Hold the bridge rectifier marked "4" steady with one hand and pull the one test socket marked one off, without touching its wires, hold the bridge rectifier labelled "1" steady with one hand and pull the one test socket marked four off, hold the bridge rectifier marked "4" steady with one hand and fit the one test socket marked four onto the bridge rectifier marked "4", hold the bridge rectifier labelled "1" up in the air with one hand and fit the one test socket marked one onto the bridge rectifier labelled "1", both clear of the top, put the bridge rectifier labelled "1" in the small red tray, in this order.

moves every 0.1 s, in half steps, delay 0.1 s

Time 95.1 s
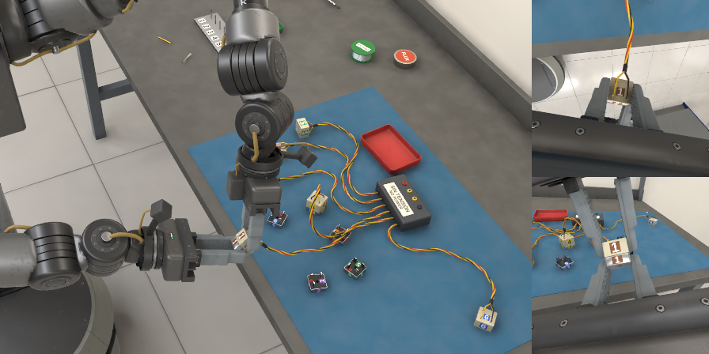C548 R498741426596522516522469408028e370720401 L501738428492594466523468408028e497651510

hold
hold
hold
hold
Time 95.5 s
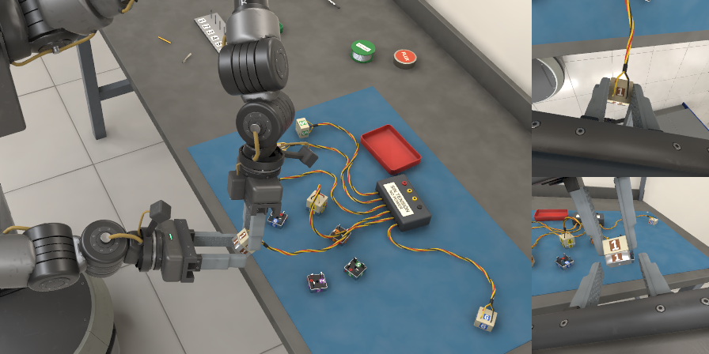C548 R498741426596522517523469408048e370719400 L502738428493594466523468408028e497651510

hold
R494500499 L502492502500502498500
R467498493 L517460512499508492500
R440492486 L535426524499514486500
R426476484 L542408536498518482500
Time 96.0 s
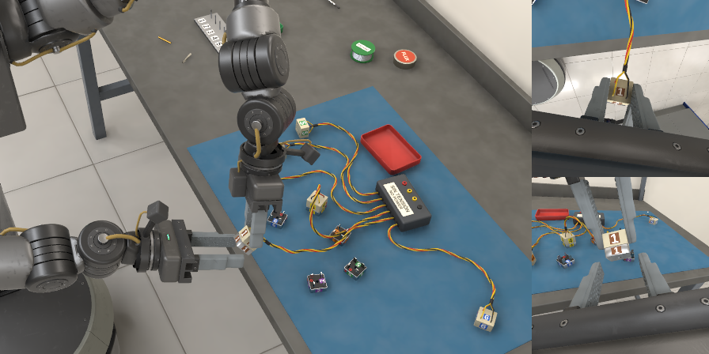C548 R494741425596522517523469408048e364720394 L505733430495594465518467407028e495647514

R428460490 L543412546498520480500e479470550
R435452493 L544418556498522478500e480478560
R443452494500500500500 L543426568498524478500
R463466496 L539436580497524476500
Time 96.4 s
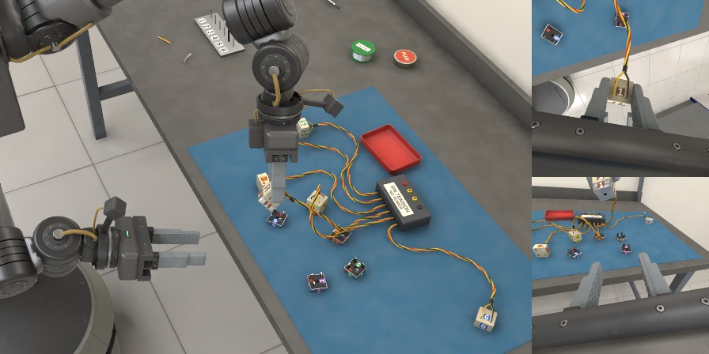C548 R479733423596522517523469408048e354717382 L514715440503593464499464407028e491642527

L531448587497522476500
L528460596499522476500
L529472600500522478500
L529482601500524478500
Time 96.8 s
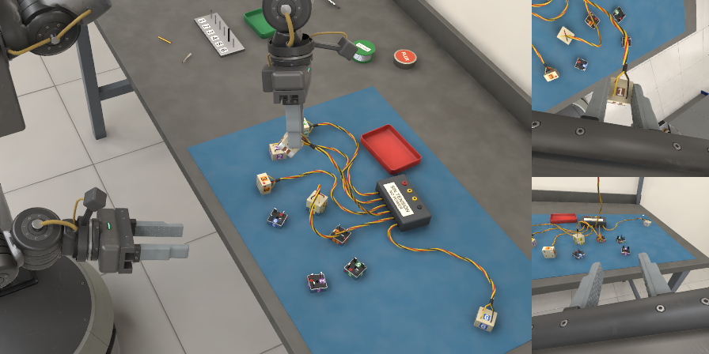C548 R476730422596521517523469408048e353716381 L520705459513591461478464409028e487645546

L531492601498524478500e476540591
L535502601498522478500e467530584
L541510598498522478500e464530578
L550520593499522476500
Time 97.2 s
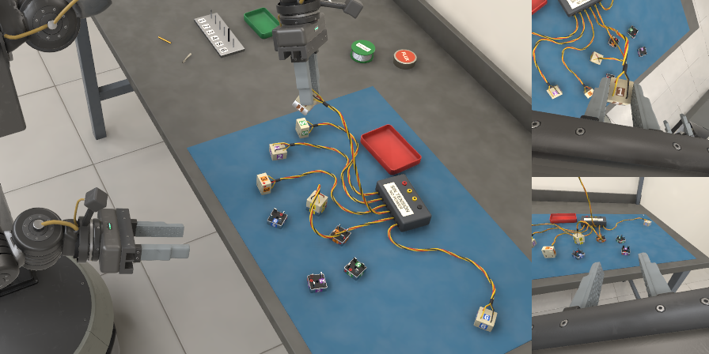C548 R476730422596522517523469408048e353716381 L527704480520588456458467416028e480653565

L557528584499522476500
L562538576497524476500
L568546567497524476500
L572554555497522476500
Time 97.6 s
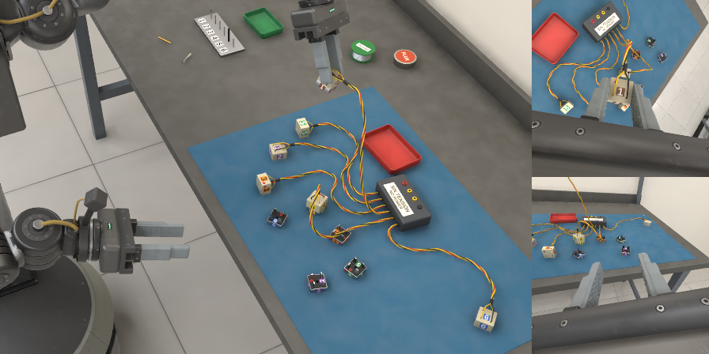C548 R476730422596522517523469408048e353716381 L539710497526583450439474425028e476661575

L573562544497522476500
L573568528498522478500
L572572518498522478500
L567578505497522476500
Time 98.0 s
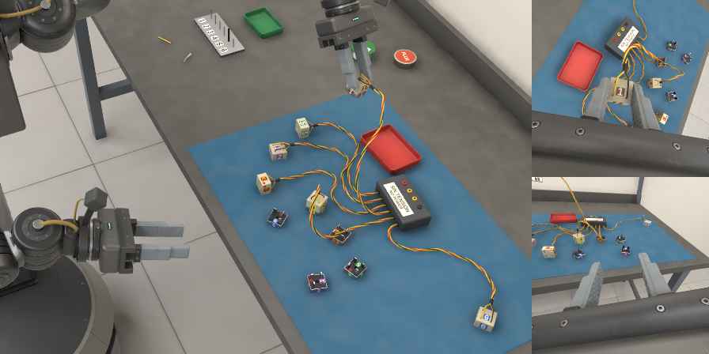C548 R476730423596522517523469408048e353716381 L555724505530577444424484437028e479669575

L564582497497522476500
L561584487495522476500
L555580484496520478500
L533552486499514486500
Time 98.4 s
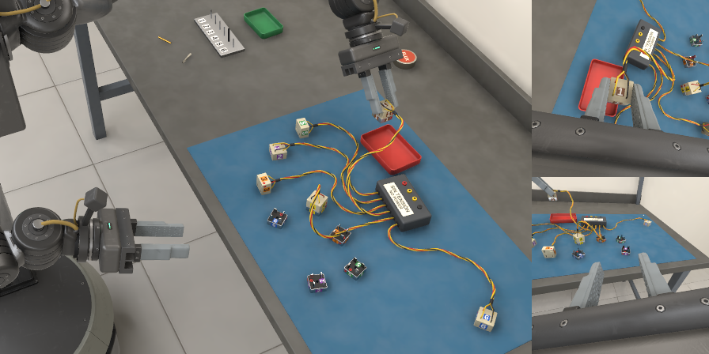C548 R476730422596522517523469408048e353716381 L568741505532571437413496451028e487679569

hold
L498498498500500498500
hold
hold
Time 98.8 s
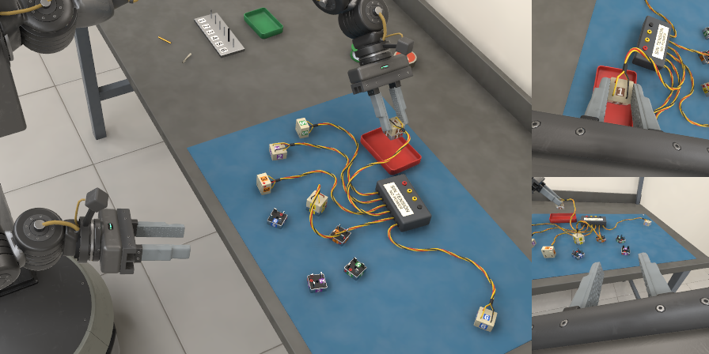C548 R476730422596521517523469408048e353716381 L571746504533569436411500455028e488680568

hold
hold
L500500498
R500500500
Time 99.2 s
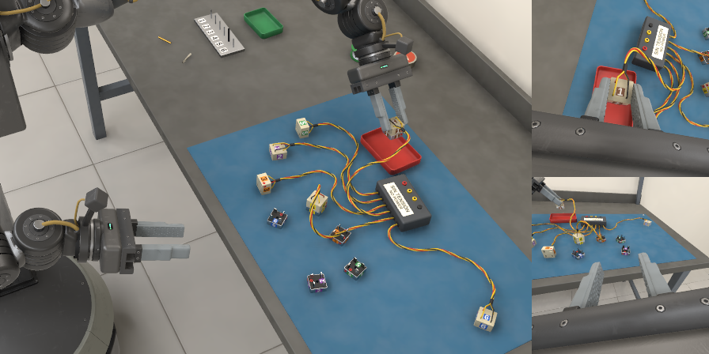C548 R476730422596522517523469408048e353716381 L571746504533569436411500455028e488680568

hold
hold
hold
hold
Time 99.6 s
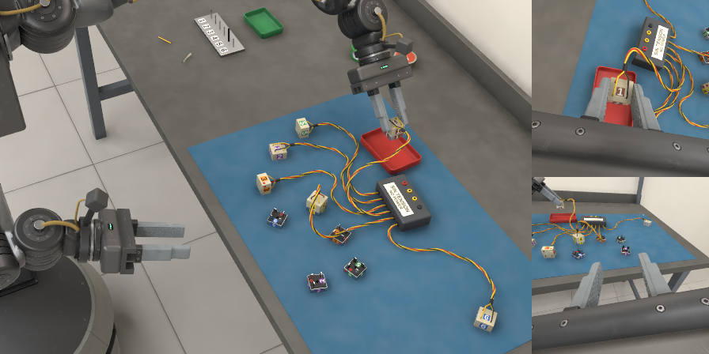C548 R477731422596522517523469408048e353716381 L571746504533569436411500455028e488680568

L500532500
L500562500
L500560498
L500536500500500500518
